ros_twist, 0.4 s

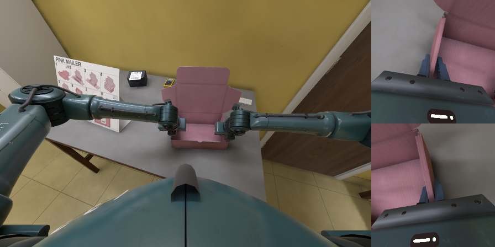R 473 -180 865, 46 -3 -89, -5 -100 1, 9. L 489 51 875, 46 -2 -89, -4 -100 0, 17. Base. Head 0 48. Camera 107 0 1339, 67 0 -74, 0 -100 0

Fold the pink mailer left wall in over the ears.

right_twist: {linear: {x: 0.000, y: 0.000, z: 0.000}, angular: {x: 0.00, y: 0.00, z: 0.00}}
right_gripper: {position: 0.000}
left_twist: {linear: {x: 0.002, y: 0.011, z: 0.000}, angular: {x: 0.01, y: -0.02, z: 0.01}}
left_gripper: {position: 0.006}
cmd_vel: {linear: {x: 0.000, y: 0.000}, angular: {z: 0.000}}
head: {pan: 0.00, tilt: 0.00}
